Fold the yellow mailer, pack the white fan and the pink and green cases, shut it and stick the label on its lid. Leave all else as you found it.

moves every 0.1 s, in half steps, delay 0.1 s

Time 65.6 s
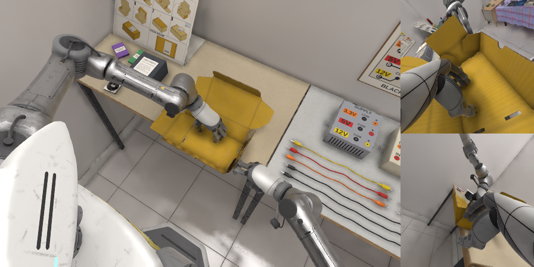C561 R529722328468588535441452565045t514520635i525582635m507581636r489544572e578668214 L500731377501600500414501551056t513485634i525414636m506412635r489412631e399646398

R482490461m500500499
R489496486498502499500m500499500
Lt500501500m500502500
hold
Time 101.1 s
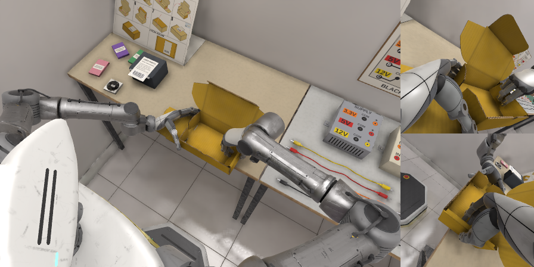C561 R524725353515599492413517547026t515528634i525571636m507570635r489544566e581651273 L486726379581529450448499415104t506532622i525366619m507369623r489371621e354674373

Rr500500502 Lt500497501
Rt501504499i501500500m500500501
Lt500497502
Rt501503499 Lt500496503
Li500501501
Rr500500501 Lt500496502
L499498496
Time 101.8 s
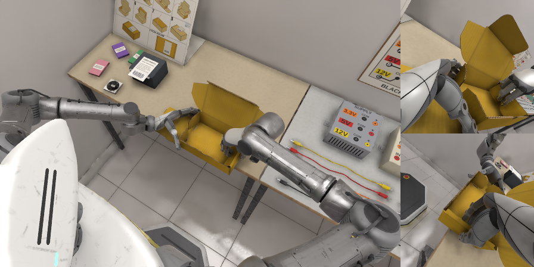C561 R524725353515599492413517547027t515528634i526571636m507570636r489544569e581651273 L485726379581529450448500415104t506531623i525366620m507369623r489371621e353675373

Lm500501499
R501498498t502515497i499495499m500496498r500500499 L499498496i500502501
R503498497t504528491i498488496m499489495r500500497 Lt500496502m500501500
R503498497t506540484i497482494m499483492
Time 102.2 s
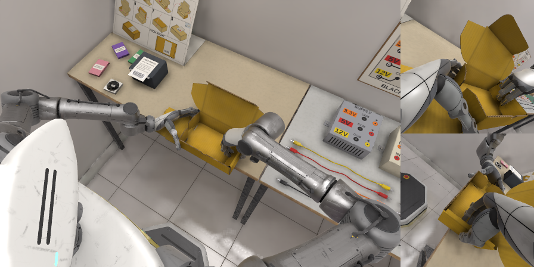C561 R524725353515599492413517547023t515530634i525570635m507569635r489544569e581651273 L485726378581529450448500415104t506530623i525366620m507369622r489371621e353674372

R503498497t505538482i498484494m499485493r500500497
R501496498t504534483i499489496m500491496r500500497 L504498495501500498500
R501496498500498500500t503532484m500492497
R501498496t503532484i499490496r500501497 Lt501495504
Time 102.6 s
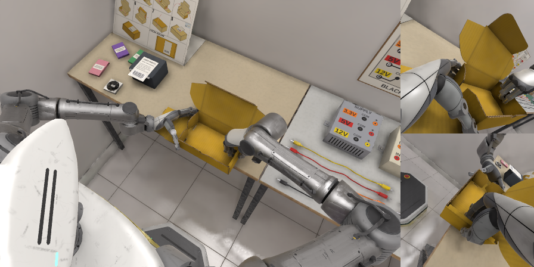C561 R526725352515599492413517547004t517540632i524561633m506560631r489544565e582650272 L485726378581529449447500415104t506531622i525366620m507369622r489371621e353675372

R501498496t503532484r500501497 Lm500501501
R503498497t503531484m499490496
R503498497t503531484r500501498 Lt500496502
R506498495505500506500t502531484
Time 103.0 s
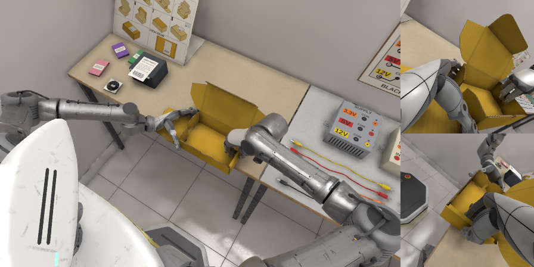C561 R526725352515599492413517546004t517541632i525561633m507560632r489545562e582650272 L485726378581529449447500415104t506530624i525366620m507369623r489371621e353675372

R506496495510498516500t502531485r500501499
R506496495512498522500t502533484i498486495m499487495r500501499 Li500502500
R506496495511500524500t502532484 Lt500497501
R504496495513502525500t502532484i497484494m499486494
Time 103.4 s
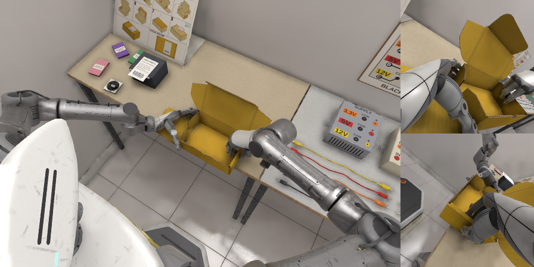C561 R527724352503600499411503546003t517542632i526562634m506561633r489546560e583651267 L485726378581529449447500415104t506529624i525367619m507369623r489371621e353675372

R504496495513500525500t502531484
R504496495513500525500t501531484
R503496497513500525500t501531484
R503496497509500519500t501531484m500485492 Li501501501
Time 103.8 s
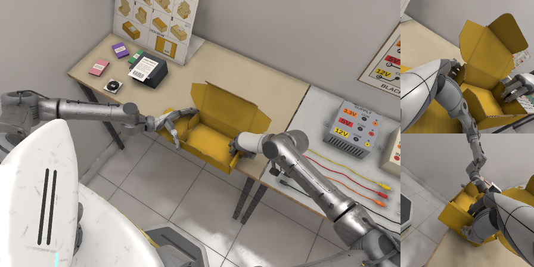C561 R527724352485598509413483546003t517543632i525562634m505561634r489547560e584655259 L485726378581529449447500415104t506530623i525367619m507369623r489371621e353675372

R501496496503500509500t501531485
R499498498t500530485i497483493
Rt500530485
Rt500530485 Lt500497502i500501501
R498500499500502500500t498523490i499488495m500488494
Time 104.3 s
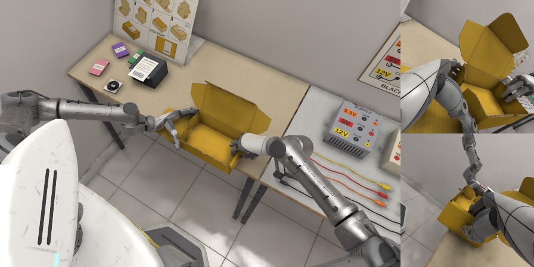C561 R527723352479597512414476545003t518543632i524563635m506561634r489547560e584658256 L485726378581529449447500415104t506530623i525367619m507369623r489371621e353675372

R496502499499504502500t497517493i500491496m500491495 Lt500498501
R497504497499506502500t496513495i500493497m500493496
R496504499500508500500t495511496i499494498m499494497
R498506499t494509497 Li500501501
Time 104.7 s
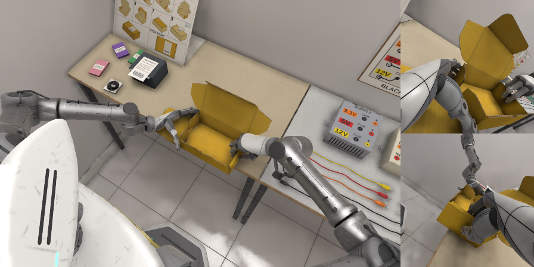C561 R527724352479597512415476547004t517542632i526563635m507562634r489547560e584658255 L485726378581529449447500415104t506530623i525367620m507369623r489371621e353675372

R499510498t494508497i499496499m500495498
R499516498t494507498 Lt500498501
R498522499t494506498i499497499m500496498 L502500499
R499526498t494506498
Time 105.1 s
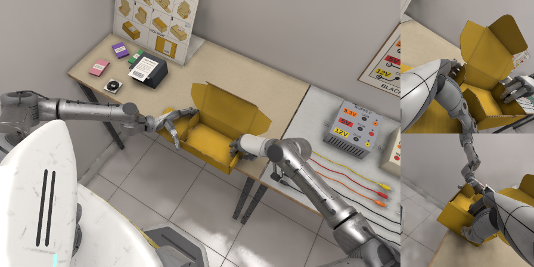C561 R527725352479597512416476549005t517541632i525563635m507562634r489547560e584659255 L485726378581529449447500415104t506531623i525366620m507369623r489371621e353675372

R501532498t500508498m500497499 Li500502501
R501532498498502501500t500508498 Lt500499501
Rt500508498
Rt500508498
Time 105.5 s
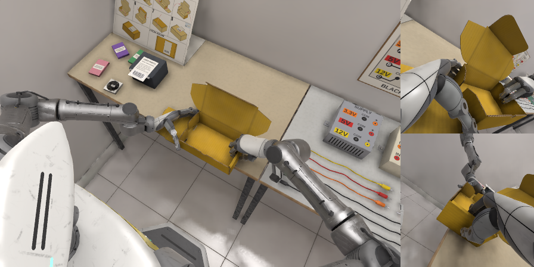C561 R527726352480597515416476548006t517539633i525562634m507561634r489547559e583660255 L485726378581529449447500415104t506530623i525367620m507369623r489371621e353675372

R501530496t500508498m499498499 Lm500500499
Rt500508498
Rt500508497 Li500501500
Rt500508498
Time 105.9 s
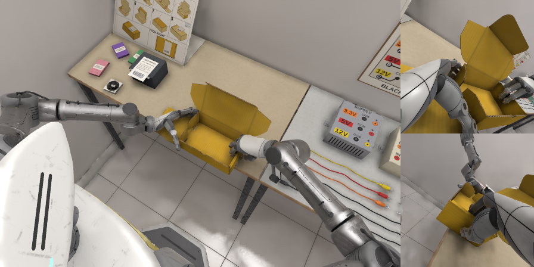C561 R527726352481597516416476548006t517539633i525562634m506561634r489547559e583660255 L485726378581529450447500415104t506530623i525367620m507369622r489371621e353676372

R499526496490502499500t500504499i500499500m500499500e498498514 Lm500500501
R499518498484504491500t500500501i500501500m501500500
R499512498481504486500t500499500m500501500
R497506497482504482500t500499500i500501500r500500501
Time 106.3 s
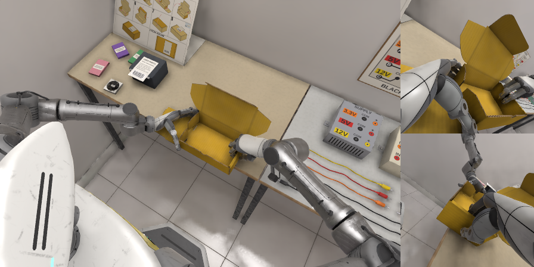C561 R527726352485598513416480550007t517539633i525562635m507562634r489547559e584657257 L485726378581529450447500415104t506531623i525367620m507369622r489371621e353675372

R497488497484504485500i500501500m500501500
R497462497489502488500t500498500i500502500m500502500 Li500499500
R499442498492500491500t499496500i500504500m500504500 Li500500501
R502436494494500492500 Li500501501
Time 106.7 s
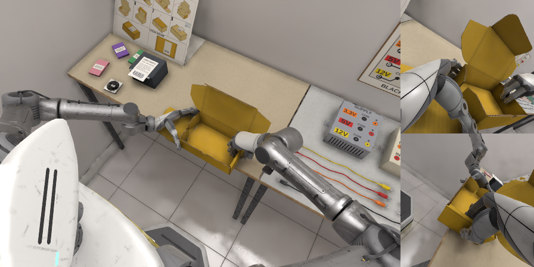C561 R527723352496600503415495553010t516537634i525564635m507563634r489547560e585652261 L485727378581529450447500415104t506530623i525367620m507369623r489371621e353675372

R512448489i500503500m500504500r500499503 Li500502502
R524468482t500498500i500503500m500504500r500499505 Li500502502
R524488484t500498501i501503501m500503501r500499506
R511504491t500498501m500502501r500499506
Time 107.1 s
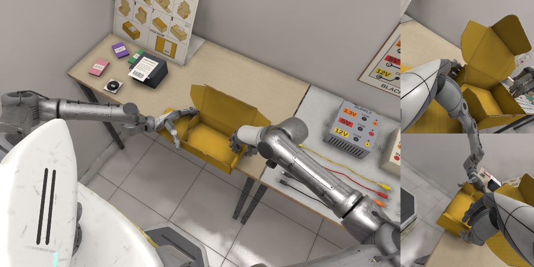C561 R530713350500600501415499553019t516533634i525568635m507568634r489546562e587645260 L485726378581529450447500415104t506530624i525368621m507369623r489371621e353675372

R503512497r500499505
R499514498t500499500r500498504
R499516498r500499503
R499522498r500499502
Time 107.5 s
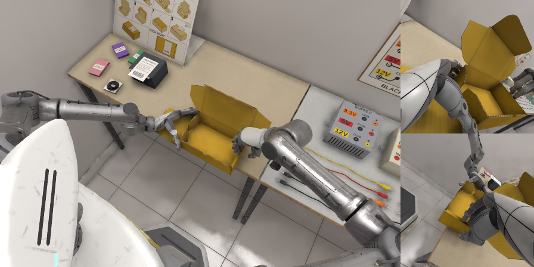C561 R531714349499600501415499553022t515531634i526569635m507570635r489544569e587645259 L485726378581529450447500415104t506530624i525369622m507369623r489371621e353675372

R501528498i500503501 Li500501500
R501534498m500502501
R501534498497500497500i500506502
Ri500507503m501505502
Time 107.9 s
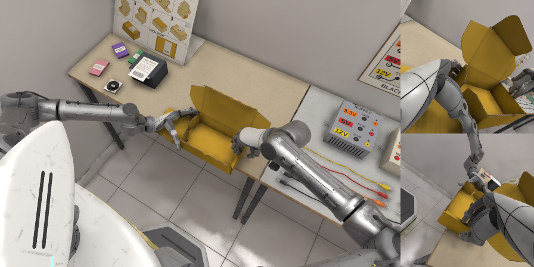C561 R530714350498600502415498553020t515531634i525566633m506567634r489543571e587646259 L485726378581529450447500415104t506530624i525369622m507369623r489371621e353675372

Ri500509504m501506503
R506532495i500511504m501507504 Li501501500
Ri500512504m501508504
R506522495i500513504m501508504
R504508495i500514504m501509504
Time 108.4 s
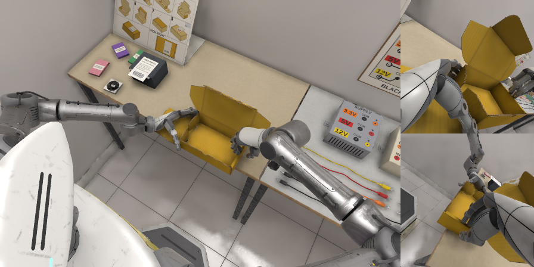C561 R530714350498600501415498553019t515531634i525565633m507567634r489543571e587646260 L485726378581529450447500415104t506530624i525369622m507369623r489371621e353676372

R501494498i500514504m501508504 Li500501501
R498480499i501512503
R486472506t499497500i501501499m500510502e502480515 Li499500500
R468476515t499493500m499504498
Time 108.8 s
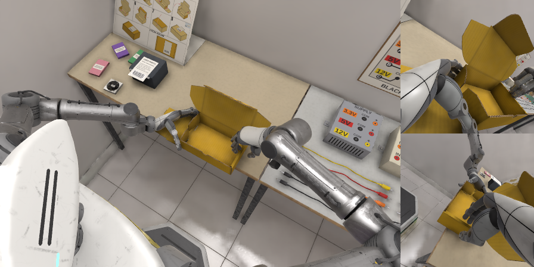C561 R531713350499600500415499553031t515531634i525580638m508575638r489543571e587645260 L486727378581529450447500415104t506530623i525370622m507369623r489371621e353675372

R460484523502500501500t498490500i500502498m499504498
R458488527t498489500i500506499m500505498
R459494525t498490499i500508499m500507499
R460500523t499494500 Lt500501498i500499500m500499499r500499499
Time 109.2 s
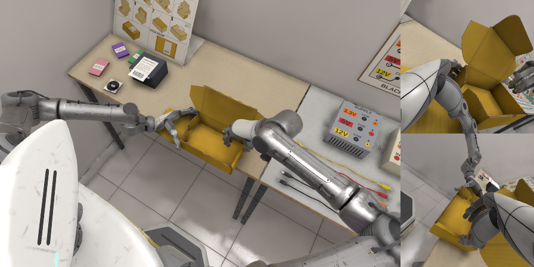C561 R523709354499600501415499553044t514521634i526581636m507581636r489543571e586644266 L485726378581529450447500415104t506530624i525370622m507369623r489371621e353675372

R460508523501500502500 Lt500504495i500495497m500495496r500492493
R462518522t500499500 Lt500506494i500493495m500494495
R471540514 Lm500495496r500493494
R486560506
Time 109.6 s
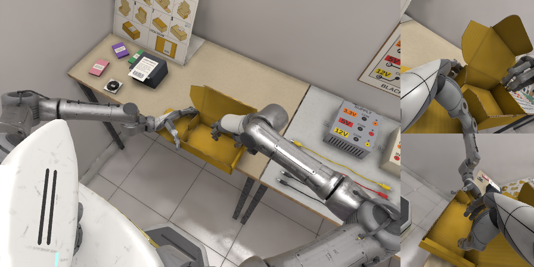C561 R515711360498600501415498553055t513515634i526586635m507587635r489543571e582648274 L485726378581529450447500415104t506534619i525366619m507365619r489365616e353675372

R494574500
R496578499
R496568499
R499552498
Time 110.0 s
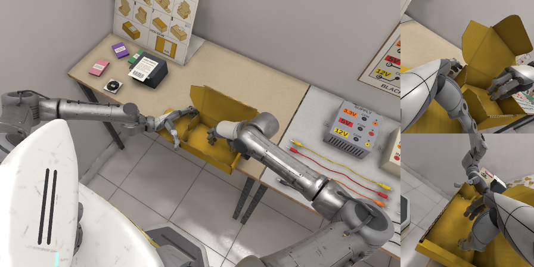C561 R512725361498600501415498553055t513515634i526586635m507587635r489543571e578657275 L485726378581529450448500415104t506536617i525363617m507363617r489362613e353675372

R499532498 L478494510500502500500
L448488528499506498500
L428484543499510498500
L425480548498512499500
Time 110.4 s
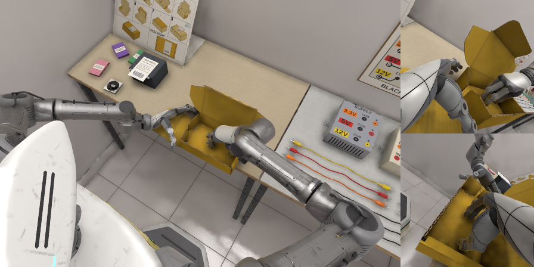C561 R512731361499600501415499553056t513514633i526586635m507587635r489543571e576660276 L480725381581528448446500416104t506536617i525363617m507362617r489362613e349675369

R503518497501500502500 L427478549498514499500e463492476
Rt500502501 L427478549500516500500e472490483
Ri499501501m500501501 L440480534508516500500e478486489
L461486513522514504500
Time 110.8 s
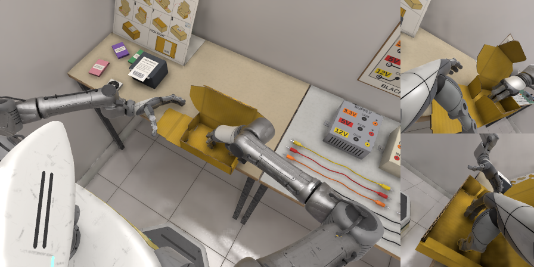C561 R512731361500600501415499553056t513514633i526586635m507586635r489543571e576660276 L464721391575528440438500422104t506536617i525363617m507362617r489362613e340673363

L476490497531512507500
Rt500502501 L480492492534510506500
Rt500502501i499502500 L480492492534510506500
L480492490533512508500
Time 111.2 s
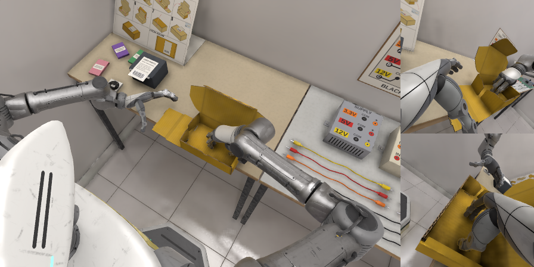C561 R512731361500600501415499553056t513514634i526586636m507586635r489543571e576660276 L456719392568543441431512429104t506536617i525363617m507362617r489362613e335668363

Rt500502500 L480490490533512508500
L478490491533512508500
L478490491533512508500
L478492489533512508500
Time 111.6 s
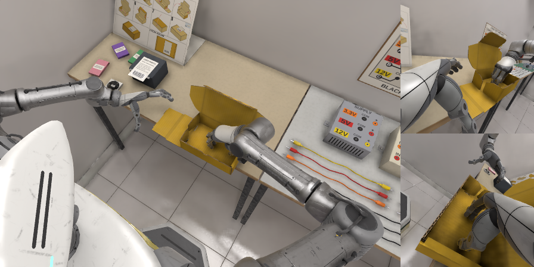C561 R512731361500600501415500553056t513515634i525587636m507586635r489543571e576660276 L451718390561561448424524440104t506536617i525363617m507362617r489362613e331661363

L481494488534510506500e482460503
L481494486532510505500e483462501
Rt500503500i500501500 L485498479531504501500
L493504469531494495500
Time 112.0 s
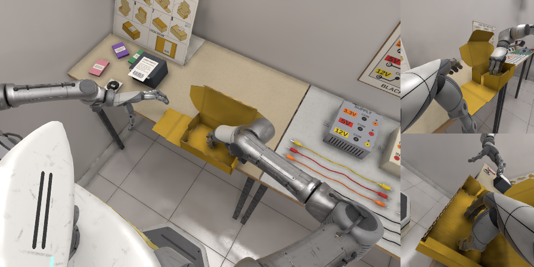C561 R512731361500600501415499553056t513515634i525587636m507587635r489543571e576660276 L446717388554575461418534453104t506536617i525363617m507362617r489362613e327653363

Rm499501500 L497508461531488488500
L500510458530488484500
L499512460530488484500
L500512458531486486500
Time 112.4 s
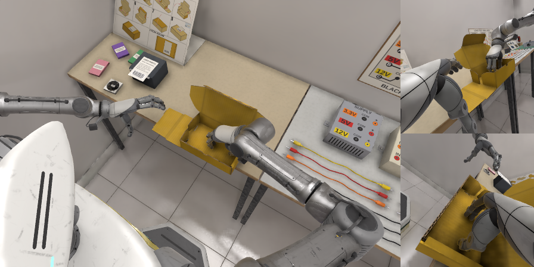C561 R512731361500600501415499553056t513515634i525587635m506587635r489543571e576660276 L445719382561577482424550458104t506536617i525363617m507362617r489362613e322652357

Ri501501500 L500512458531486486500
L500512458529486486500e482566421
Rm500501501 L499512460529486486500e483578403
L499512460531486486500e491572405
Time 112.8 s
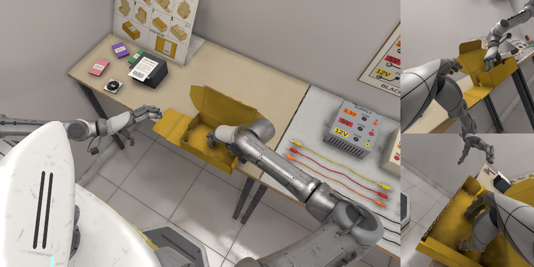C561 R512731361500600501416499554056t513515634i526587635m506587635r489543571e576660276 L445721375569572506434566464104t506536617i525363617m507362617r489362613e318661345

Rm501501501 L499514460532488485500e500562418
L501514461530488484500e505550437
L503510470522490488500e506534460
hold
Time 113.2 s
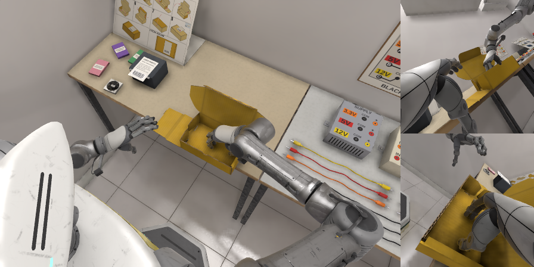C561 R512731361500600501416499554056t513515634i526587635m506587635r489543571e576660276 L444723367575560528445580476104t506536617i525363617m507362617r489362613e317674328

Rt500503501i499500500 L501502496
hold
hold
Rm501500500
Ri500499500
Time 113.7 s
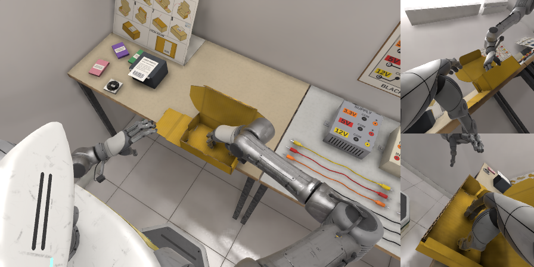C561 R512731361500600501416500554056t513515634i525587635m507587635r489543571e576660276 L444724366576557532447582478104t506536617i525363617m507362617r489362613e317676326

Lt500497502i500503504m500501501r500503501
Lt501490508i501507508m500508507r499526509
Lt502483512i501519515m500512511r498573498
Lt502480512i501521514m500521515r500586467
Ri501499500 Lt502485508m500518512r502561451
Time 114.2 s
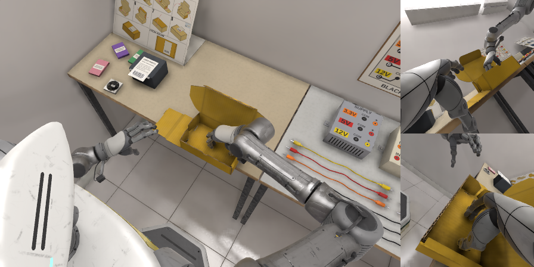C561 R512731362500600501416500554056t513515634i525587635m507587635r489543571e576660276 L444724366576557532447582478104t507527625i525370626m507369624r487396622e317676326

Rm500500501 Lt501490505i500509504
Rt501503500 Lm500505502
Lr501500495
L502502499t501496501i500503501m500502500
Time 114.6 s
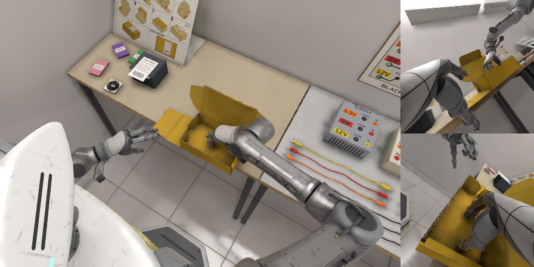C561 R512731362500600501416500554056t513515634i526587635m507587635r489543571e576660276 L444724366576557532447582478104t509510633i526387635m506387636r489457574e317676326

Rm499501501 L505508497t501493501i500506501m500505500
L507514498t502490501i500509500m500509500
Ri499500500 L507516496t502489500i500509499m500511499
L506516495t502489500i500509499m500511500
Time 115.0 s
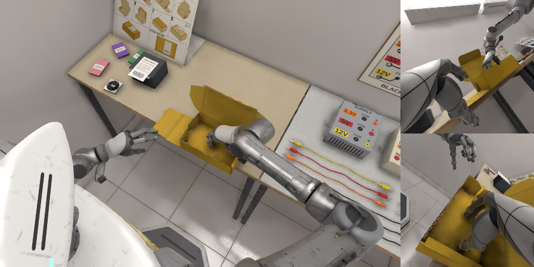C561 R512731361500600501416499554056t513515634i526586635m507587635r489543571e576660276 L445725365576557532447582478093t510503634i525395636m506393636r490456572e318677326

Rm500501500 L506518495500498500500t502490500i500509500m500510500
L507518496t502490500i500510500m500510500
L507516496t502490500i500511500m500511500
L506516495t502490500i500511500m500511500
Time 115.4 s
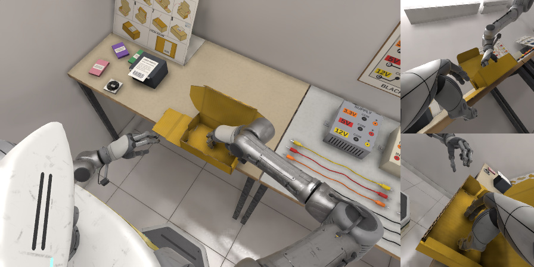C561 R512731361500600501415500553056t513515634i525587635m507587635r489543571e576660276 L446729365575557533448582478066t512489634i525407635m506406635r490456572e320680325

L506516495t500497500i500502500m500502500
Rt501503500 L507516496t501484497i499508499m500507498r500500497
L507518496t500501500i500502500m500502500r499500500
L507522498500498500500t499500500i500501500m500501500
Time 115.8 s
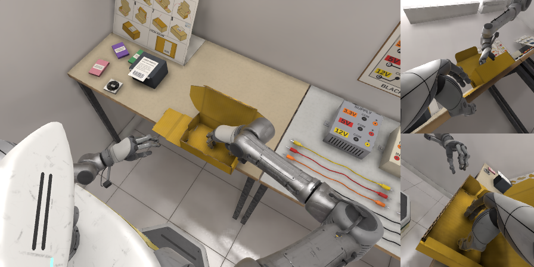C561 R512731361500600501415500553056t513515634i525587635m507587635r489543571e576660276 L447733364575557533448582478047t514479634i525416635m506415635r490456571e322682325

Ri501500500 L508536502501498496500t500489498i500507499m500507499r500500499
L511552505502500492500t500501500i500501500m500501500r501500500
Rm499500501 L513560506505500491500t500495500i500503500m500503500
L516556509505500491500t498508501i501496501m500497501r500500501
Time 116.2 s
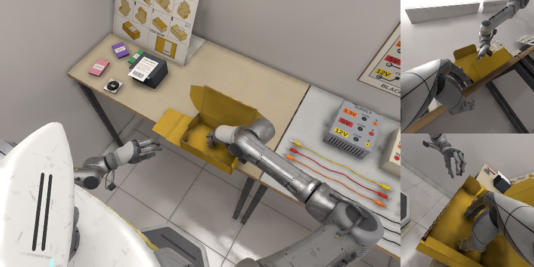C561 R512731361500600501416499553056t513515634i526587635m507587635r489543571e576660276 L449740364577554534450584478033t515471633i525422634m506422634r489456570e326687327

L521542519504500493500t499505501
Ri500500501 L531528528502500494500e542526527
Rm500500501 L538516534501500496500e541522529
Rt501504500 L537508536501500496500
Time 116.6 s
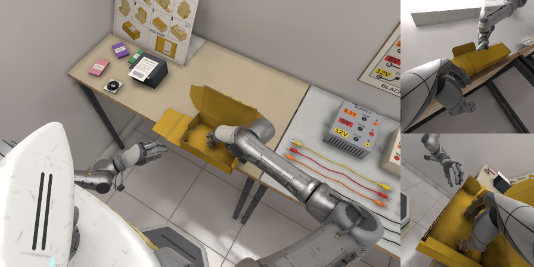C561 R512731361500600501415499553056t513515634i526587635m507587635r489543571e576660276 L454749368580548535456588480044t514479634i526419635m506419635r489456571e336694332

Ri499500500 L524504524
hold
Lm501500500
hold
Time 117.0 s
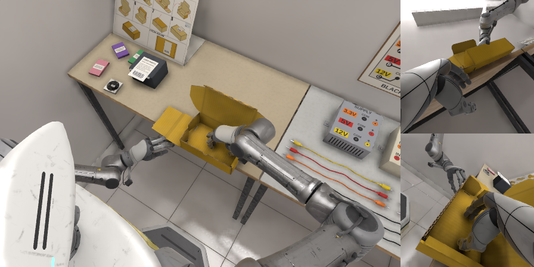C561 R512731361499600501415499553056t513515634i526586636m506587636r489543571e576660276 L459751373581546535458589481044t514479634i526419635m506419635r489456571e341696335

Rt501504501
Lm500499501
L500482500501504504500
L501456502498508508500
Rt501504500 L501440504497514511500
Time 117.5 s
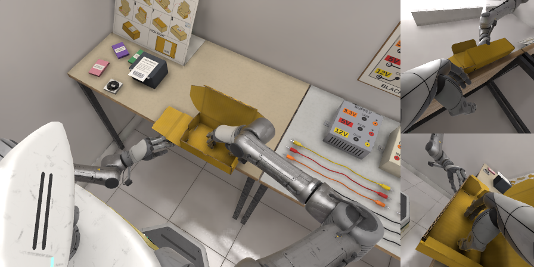C561 R512731361500600501415499553056t513515634i525586636m506587636r489543571e576660276 L459749373581547535456588481045t514480634i526419635m507419636r489456571e340695336

Rm501501500 L503436505497518511500
L507442506496524513500
Ri501500499 L508452507495528515500m500497500
L510460509497532518500
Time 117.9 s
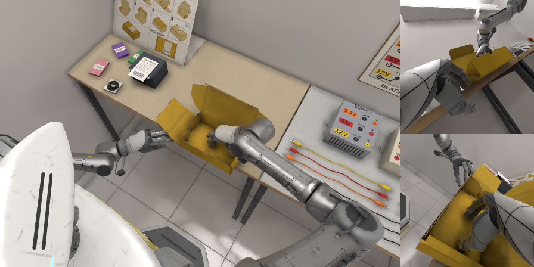C561 R512731362500600501416499554056t513515634i525587636m507587635r489543571e576660276 L459737374580555523447583485044t514480634i526419635m507420636r489456571e333686342

L512464510496532520500
L515466511496532520500m499498499
L520468510498532520500
Ri500500501 L522472511499532523500i500498500m500501500
